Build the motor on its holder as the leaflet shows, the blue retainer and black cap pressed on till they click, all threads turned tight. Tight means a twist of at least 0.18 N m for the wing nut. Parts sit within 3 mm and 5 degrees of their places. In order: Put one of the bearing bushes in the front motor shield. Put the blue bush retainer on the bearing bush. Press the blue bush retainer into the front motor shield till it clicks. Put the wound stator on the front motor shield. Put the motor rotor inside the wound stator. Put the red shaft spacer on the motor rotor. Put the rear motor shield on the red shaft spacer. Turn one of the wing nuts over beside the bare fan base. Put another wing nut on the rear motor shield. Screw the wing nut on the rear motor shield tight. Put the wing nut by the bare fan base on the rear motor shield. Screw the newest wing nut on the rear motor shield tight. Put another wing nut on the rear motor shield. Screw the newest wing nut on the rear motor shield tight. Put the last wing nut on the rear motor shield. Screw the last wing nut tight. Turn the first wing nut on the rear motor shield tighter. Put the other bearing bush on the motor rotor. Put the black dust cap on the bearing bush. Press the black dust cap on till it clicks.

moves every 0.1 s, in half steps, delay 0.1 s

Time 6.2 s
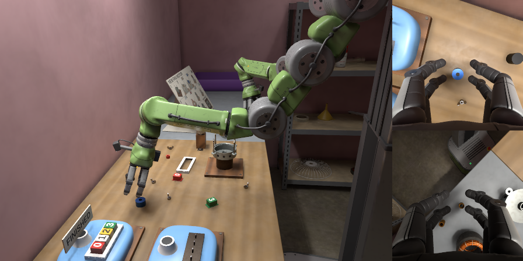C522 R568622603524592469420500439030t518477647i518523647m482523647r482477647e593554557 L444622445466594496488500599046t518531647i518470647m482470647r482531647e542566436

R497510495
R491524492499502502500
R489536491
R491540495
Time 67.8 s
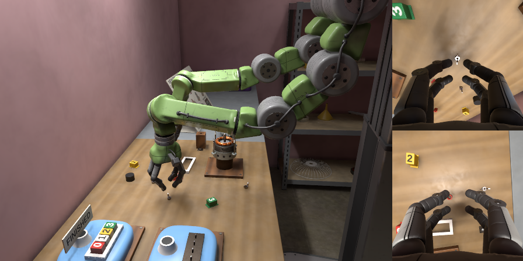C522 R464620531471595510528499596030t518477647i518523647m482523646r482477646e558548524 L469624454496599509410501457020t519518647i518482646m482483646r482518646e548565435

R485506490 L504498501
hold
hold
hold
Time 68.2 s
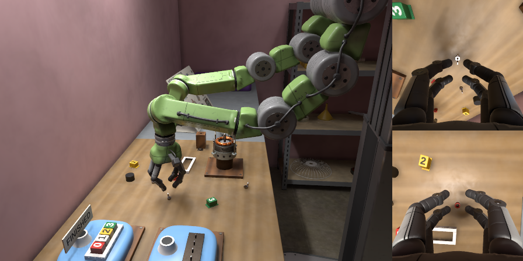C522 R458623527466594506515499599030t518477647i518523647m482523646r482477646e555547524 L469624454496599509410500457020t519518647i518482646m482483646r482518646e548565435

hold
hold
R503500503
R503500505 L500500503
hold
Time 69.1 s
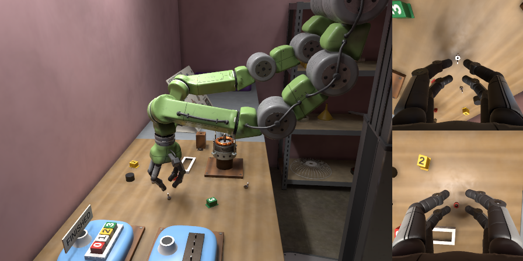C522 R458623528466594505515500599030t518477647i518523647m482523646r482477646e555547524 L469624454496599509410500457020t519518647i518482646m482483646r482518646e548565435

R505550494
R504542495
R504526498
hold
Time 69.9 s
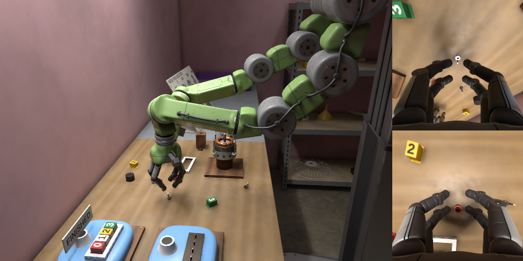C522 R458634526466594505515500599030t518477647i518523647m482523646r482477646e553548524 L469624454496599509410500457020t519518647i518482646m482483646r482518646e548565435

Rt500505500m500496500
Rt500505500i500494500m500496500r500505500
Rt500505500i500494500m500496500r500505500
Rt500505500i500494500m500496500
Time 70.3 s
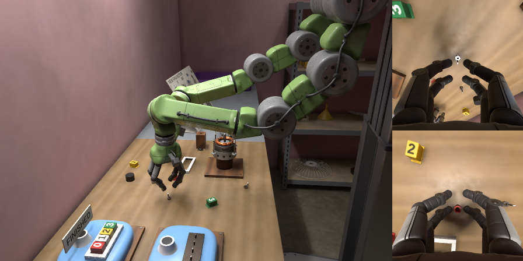C522 R458634526466594505514500599018t518483647i518517647m482519646r482482646e552548524 L469624454496599509410500457020t519518647i518482646m482483646r482518646e548565435

Rt500505500i500494500m500496500r500505500
Rt500505500i500494500m500496500r500505500
Rt500505500i500494500m500495500r500505500
Rt500505500i500494500m500501500r500499500
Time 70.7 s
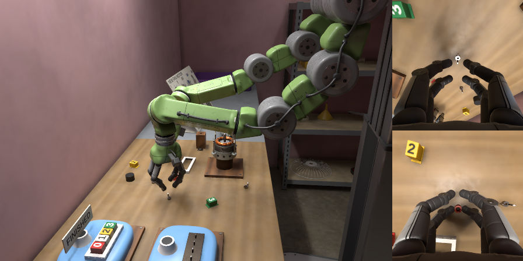C522 R458634526466594505514500599005t518489647i518510647m482515647r482486647e553548524 L469624454496599509410500457020t519518647i518482646m482483646r482518646e548565435

Rt500505500m500501500r500499500
R503500500t500502498i500495497m500494497r500506497
Rt500506496i500490494m500487495r500513495
R503496500t500502498i500495497m500493498r500507498
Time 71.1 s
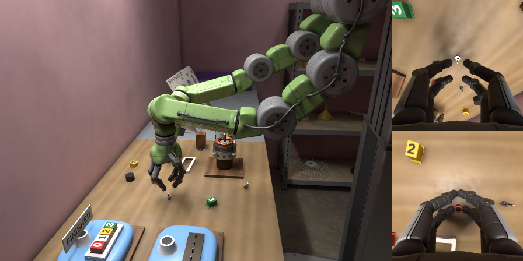C522 R458634526466594505514500599000t518493647i518507647m482515647r482486647e552548524 L469624454496599509410500457020t519518647i518482646m482483646r482518646e548565435

R504476501t500502499i500497498
R506452499499500502500
R515428494
R527416489
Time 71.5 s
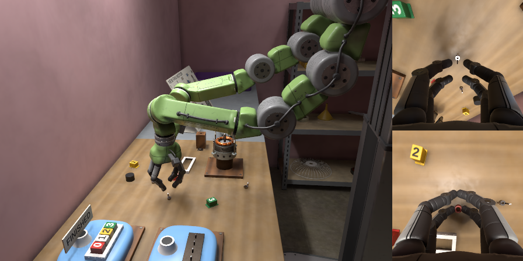C522 R458629526466594505514500599000t518493646i518506646m482515647r482487647e555549524 L469624454496599509410500457020t519518647i518482646m482483646r482518646e548565435

R549416478
R569422469
R590434457
R602446452e588508487 Le497500500
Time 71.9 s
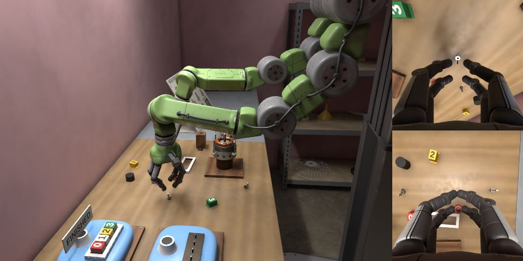C522 R465615523465594505514500599000t518493646i518506646m482515647r482487647e567551522 L469624454496599510410500457020t519518647i518482646m482483646r482518646e548565435

R609454449
R609456449
R610456448
R609456449
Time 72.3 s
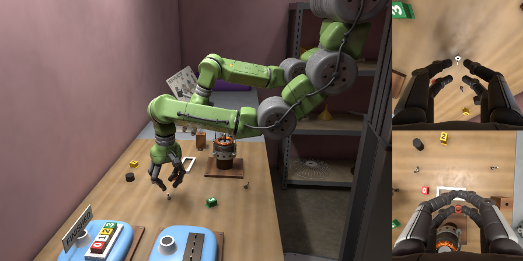C522 R489602512465593505514500599000t518493646i518506646m482515647r482487647e587553520 L469624454496599510410500457020t519518647i518482646m482483646r482518646e548565435

R603458453
R594466455
R568488468
R541512482
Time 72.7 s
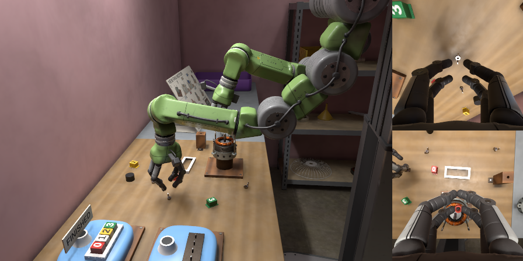C522 R510593502465593505514500599000t518493646i518506646m482514647r482487647e604553521 L469624454496599510410500457020t519518647i518482646m482483646r482518646e548565435

R516516493
hold
hold
hold
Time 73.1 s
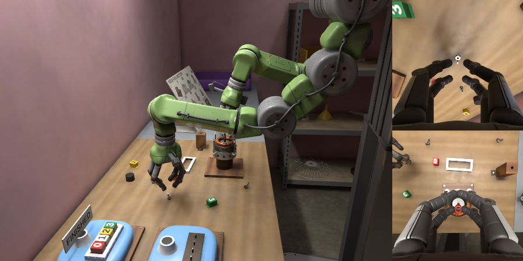C522 R515595500466594505514500599000t518493646i518506646m482514647r482487647e607553522 L469624454496599509410500457020t519518647i518482646m482483646r482518646e547565436

Rt500501499
hold
R504500501t500502499
R503500500
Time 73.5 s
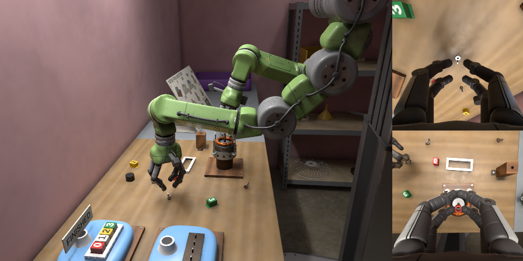C522 R515595500466594505514500599000t518493646i518506646m482514647r482487647e607553522 L469624454496599509410500457020t519518647i518482646m482483646r482518646e548565435

hold
R503498500
hold
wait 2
R500506500
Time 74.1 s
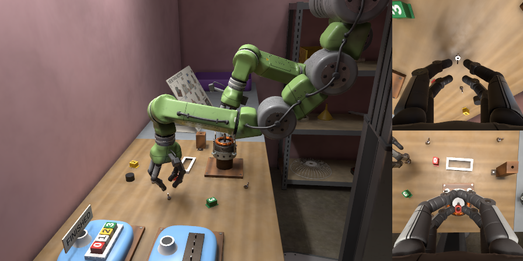C522 R515595500466594505514500599000t518493646i518506646m482514647r482487647e608553522 L469624454496599509410500457020t519518647i518482646m482483646r482518646e548565436

R499514502
R500520500501502498500
R502520501
R503520500500500500500
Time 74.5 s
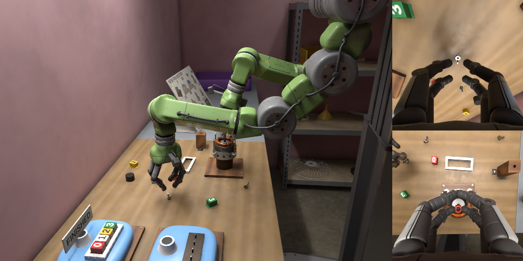C522 R515597500466594505514500599000t518493646i518506646m482514647r482487647e607554522 L469624454496599509410500457020t519518647i518482646m482483646r482518646e548565436

R503518500
R503518500
R502518501
R502518501
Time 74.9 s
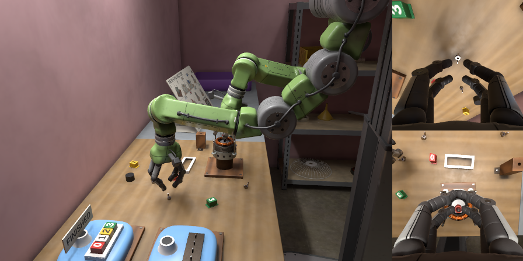C522 R515602500466594505514500599000t518493646i518506646m482515647r482487647e608555522 L469624454496599509410500457020t519518647i518482646m482483646r482518646e548565435

R503518500
R503510500
hold
R502500501
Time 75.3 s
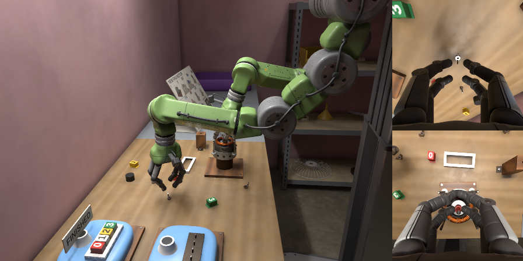C522 R515605500466594505514500599000t518493646i518506646m482515647r482487647e608556522 L469624454496599509410500457020t519518647i518482646m482483646r482518646e548565436

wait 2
Rm500494498
Rt500499500i500500499m500496499r500503499
Rt500493501i500507501m500500499r500498500
Rt500490501i500511501m500503500r500495500
Ri500511501m500504500r500495500
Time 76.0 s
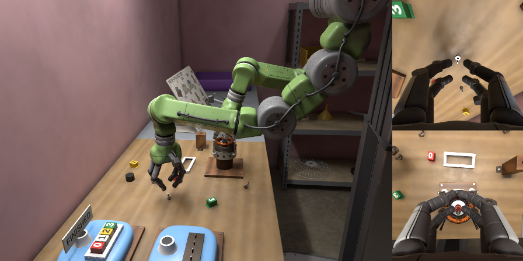C522 R515605500466594505514500599004t518489646i518509646m482515646r482486647e608556522 L469624454496599509410500457020t519518647i518482646m482483646r482518646e548565436

Rt500495500r500495500
Rm500504501r500495501
Rr500494501
R503496500m500504501
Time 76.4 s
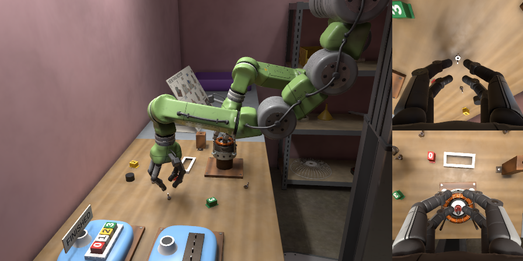C522 R515605500466594505514500599020t518482647i518518647m482516646r482485646e608556522 L469624454496599509410500457020t519518647i518482646m482483646r482518646e548565436

R503478500m500505501r500494501
R502454504500502500500t500497500i500503500m500507501r500491501
R506434518498506499500t500492500i500508500m500511500r500489500
R511434537498512496500t500487500i500514500m500512500r500488500
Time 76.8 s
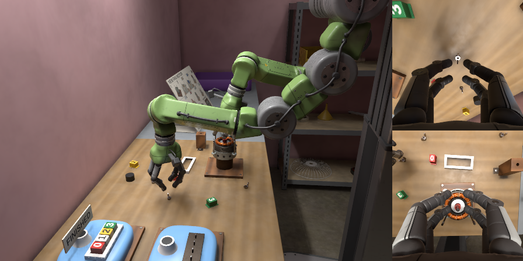C522 R515599501466594505515500599023t518480647i518519647m482522647r482477647e608555522 L469624454496599509410500457020t519518647i518482646m482483646r482518646e548565436

R516462565499520492500t500484500i500517500m500515500r500486500
R520498589499526489500t500482500i500518500m500516500r500485500
R523526601497530487500t500482500i500519500m500518500r500483500
R523540604496532486500t500482500i500519500m500518500r500482500
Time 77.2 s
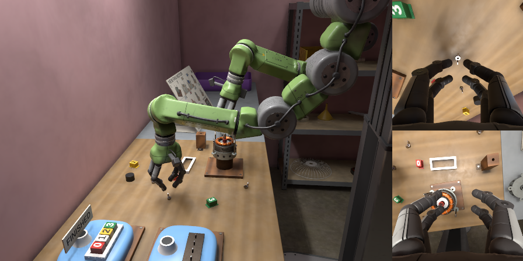C522 R518594515473596508530500595062t518460647i518538647m482539647r482461647e609552523 L469624454496599510410500457020t519518647i518482646m482483646r482518646e548565435

R526546604495532488500t500484500i500518500m500518500r500482500
R524544603496532489500t500489500
R524544603496532489500m500506499
R524544603496532489500
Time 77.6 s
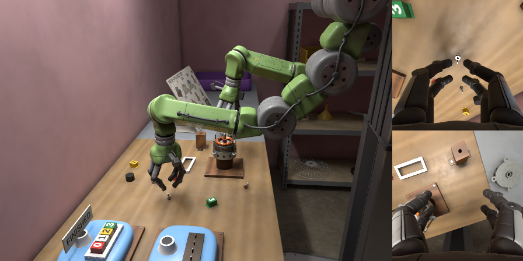C522 R522602534482598509548501587098t518443647i518557647m482557647r482443647e610553524 L469624454496599509410500457020t519518647i518482646m482483646r482518646e548565436

R524544603495532491500e478504511
R523544604494532492500e473504517
R523546604494532492500e467504525
R523546601492530491500
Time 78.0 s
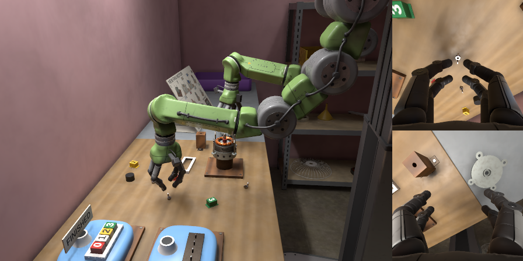C522 R528613559492600506569501572102t518441647i518559647m482559646r482441647e605554527 L469624454496599509410500457020t519518647i518482646m482483646r482518646e548565435

R521540597494528492500
R520536589495526493500
R517528568497520495500
R513520547497514497500
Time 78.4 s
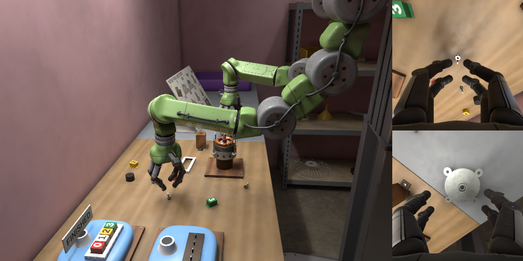C522 R532621578499600501582500557102t518441647i518559647m482559646r482441647e598556534 L469624454496599509410500457020t519518647i518482646m482483646r482518646e548566435

R508508522498508499500
hold
R501498498
hold
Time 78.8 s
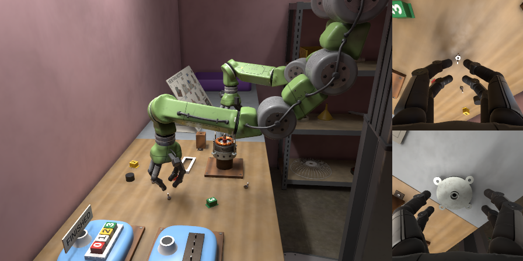C522 R533623582500600499585500553102t518441647i518559647m482559646r482441647e595556537 L469624454496599509410500457020t519518647i518482646m482483646r482518646e548566435

hold
hold
R498500499
hold
hold
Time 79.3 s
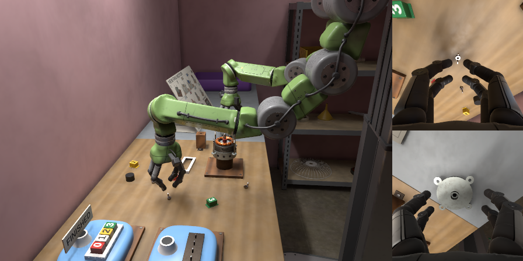C522 R533623582500600500585500553102t518441647i518559647m482559646r482441647e595556537 L469624454496599509410500457020t519518647i518482646m482483646r482518646e548565435

hold
R499512494
R496524492502498501500
R496536492
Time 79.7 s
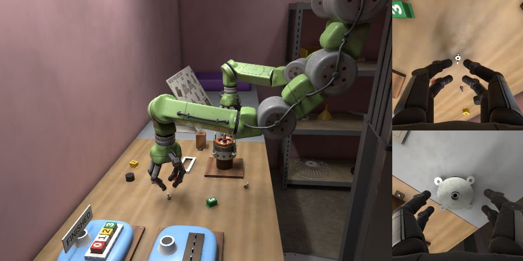C522 R533624582500600500585500553102t518441647i518559647m482559646r482441647e595556537 L469624454496599509410500457020t519518647i518482646m482483646r482518646e548565435

R498540496
R500536497
R501526498
R501514498
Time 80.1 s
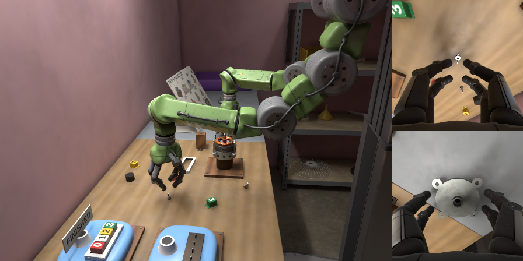C522 R532632581500600500584500554102t518441647i518559647m482559646r482441647e595559537 L469624454496599509410500457020t519518647i518482646m482483646r482518646e548566435

hold
hold
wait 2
R503500500t500504500i500498500m500497500r500502500
Rt500510500i500493500m500491500r500508500
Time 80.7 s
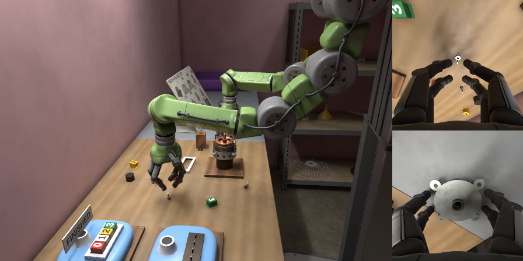C522 R532634581500600500584500554102t518441647i518559647m482559646r482441647e594559537 L469624454496599509410500457020t519518647i518482646m482483646r482518646e548566435

Rt500513500i500489500m500488500r500511500
Rt500509500i500489500m500488500r500511500
Rt500505500i500489500m500488500r500511500
Rt500491500i500489500m500499500r500512500
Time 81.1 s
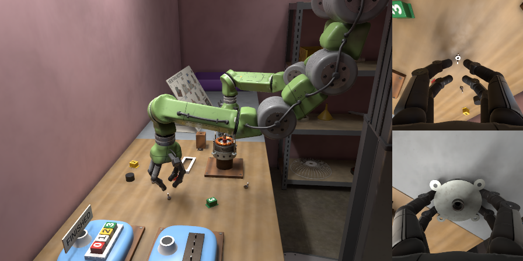C522 R532634581500600500584500554080t518453647i518548647m482547646r482452647e595559537 L469624454496599509410500457020t519518647i518482646m482483646r482518646e548566435

Rt500494500i500499500m500498500r500501500
Rt500503500i500490499m500488499r500511499
Rt500514500i500480498m500478498r500522498
Rt500518499i500473496m500472496r500529496
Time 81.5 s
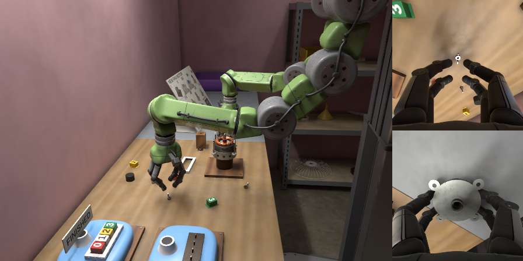C522 R532634581500600500584500554079t518450647i518545647m482544646r482453647e595559537 L469624454496599509410500457020t519518647i518482646m482483646r482518646e548566435

hold
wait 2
R500478497501500498500
R501454493
R498434480500504500500
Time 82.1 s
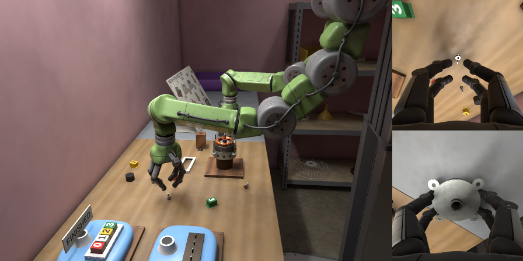C522 R532634581500600500584500554076t519452647i518544647m482542646r482453647e595559537 L469624454496599509410500457020t519518647i518482646m482483646r482518646e548566435

R496428461500510500500
R491432436500516500500
R487442412498520499500
R486450400498524499500
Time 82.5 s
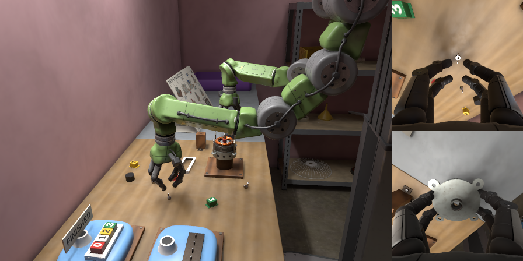C522 R531619573500600501588500548076t519452647i518544647m482542646r482453647e597556533 L469624454496599509410500457020t519518647i518482646m482483646r482518646e548566435

R484454396498526499500
R485456395498526499500
R485456395500526500500
R485458395500526500500
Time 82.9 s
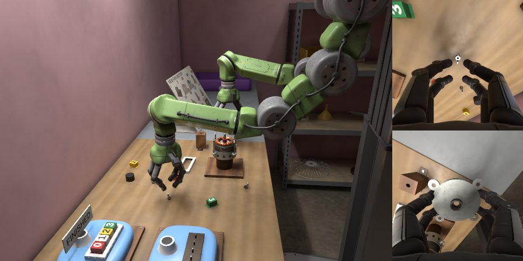C522 R528611555500600501594499534076t519452647i518544647m482542646r482453647e600554528 L469624454496599509410500457020t519518647i518482646m482483646r482518646e548565435

R484456396497526500500
R484456396497526500500
R484456396497526500500
R485456395498526499500
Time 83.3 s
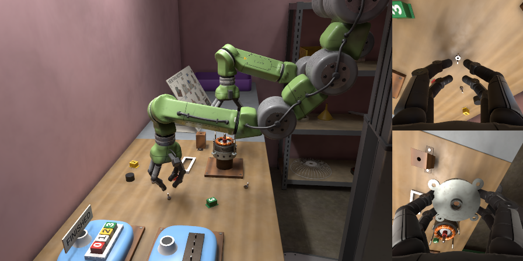C522 R524601531500600501599500514076t519452647i518544647m482542646r482453647e599553525 L469624454496599509410500457020t519518647i518482646m482483646r482518646e548565435

R486456398498526499500
R485464402499524502500
R488478410499522502500
R492504431498516499500
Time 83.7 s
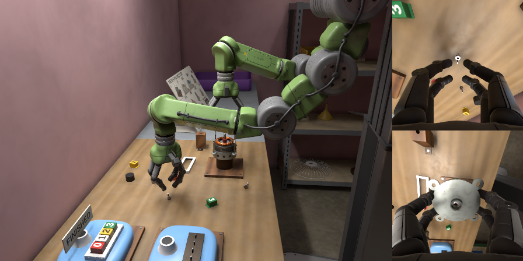C522 R520592510500600501600500495076t519452647i518544647m482542646r482453647e594550521 L469624454496599509410500457020t519518647i518482646m482483646r482518646e548565436

R494530457497510500500
R499542479497506500500
R502538494e503518500
R503522500e504508501
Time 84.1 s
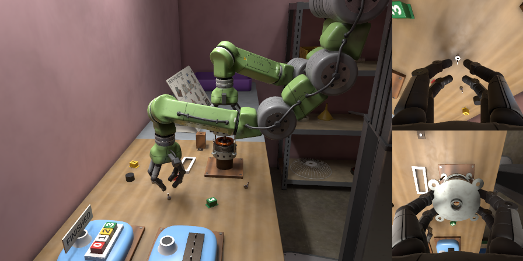C522 R519597499501600500599499486076t519452647i518544647m482542646r482453647e591553518 L469624454496599509410500457020t519518647i518482646m482483646r482518646e548566435

R503508503e502502501
hold
hold
hold
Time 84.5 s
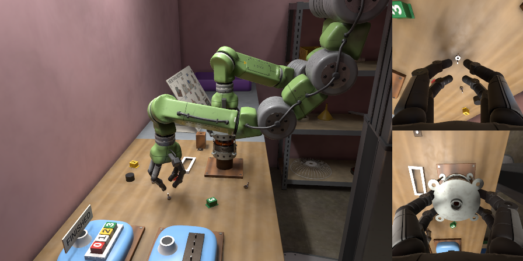C522 R519600499501600500599499486076t519452647i518544647m482542646r482453647e591554518 L469624454496599509410500457020t519518647i518482646m482483646r482518646e548565435

hold
hold
R503498503
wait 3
R503506500502500501500
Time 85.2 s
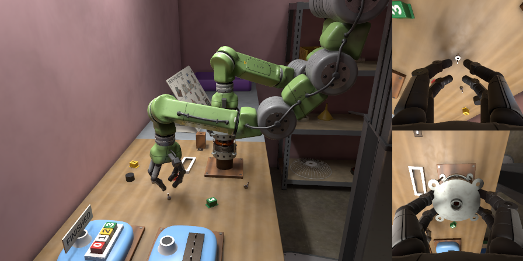C522 R519600499501600500599499486076t519452647i518544647m482542646r482453647e592554518 L469624454496599509410500457020t519518647i518482646m482483646r482518646e548565435

R503514500
R503518500
R502518501
R503516500
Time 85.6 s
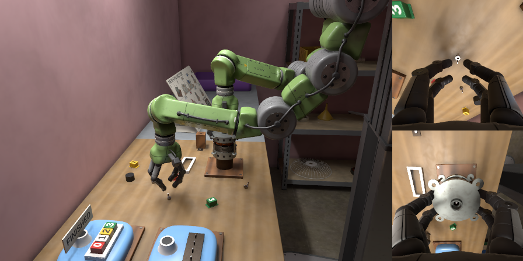C522 R519603499500600500599500486076t519452647i518544647m482542646r482453647e592556518 L469624454496599509410500457020t519518647i518482646m482483646r482518646e548565435

R502516501
R502516501
R503516500
R503508500
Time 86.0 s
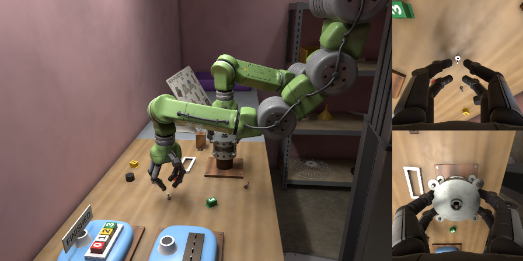C522 R519607499500600500599500486076t519452647i518544647m482542646r482453647e592557519 L469624454496599509410500457020t519518647i518482646m482483646r482518646e548565435

hold
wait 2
R502502501t500507500i500487499m500487499r500515499
R502498501t500499500i500500501m500500501r500500501 L503502500
R504478501i500501500m500501500r500499500 L503520500
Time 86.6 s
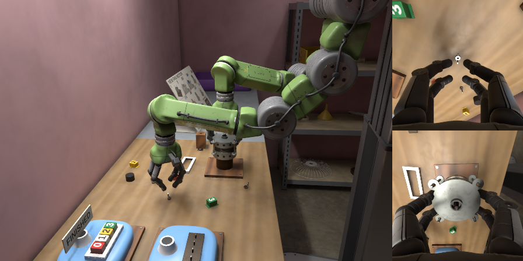C522 R519608499500600500599500486076t519452647i518544647m482543646r482453647e593558519 L469624454496599509410500457020t519518647i518482646m482483646r482518646e548565435

R503454503t500499500i500501500m500501500r500499500 L503538500500502500500
R500430510500496500500t500498500i500502500m500501500r500499500 L504546498500504500500
R497420526500494500500t500498500i500502500m500502500r500498500 L504542498
R494438557500488500500t500495500i500507500m500509500r500495500 L503526500500502503500
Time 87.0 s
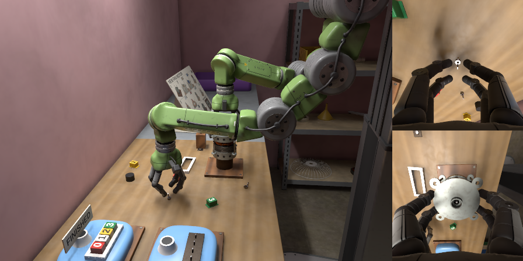C522 R519602500500600500599500486081t519450647i518546647m482545647r482451647e592554519 L469630454496599510409501458020t519518647i518482646m482483646r482518646e548566435

R489464589500480500500t500497500r500496500
R485490609500476500500t500499500i500504500m500506500
R482504617500476500500
R482512620500476500500
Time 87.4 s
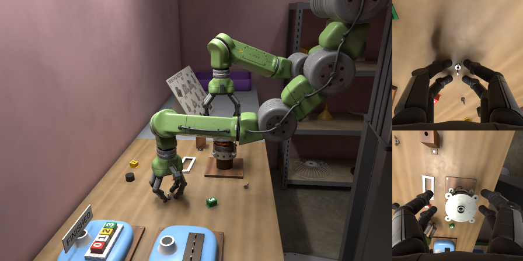C522 R516591516500600500600500499091t519446647i518553647m482553647r482447647e591548522 L469635454496599510409500459020t519518647i518482646m482483646r482518646e548567435

R480510618502474501500t500501500
R482510620502474501500
R483510618502474501500
R484510611502476501500
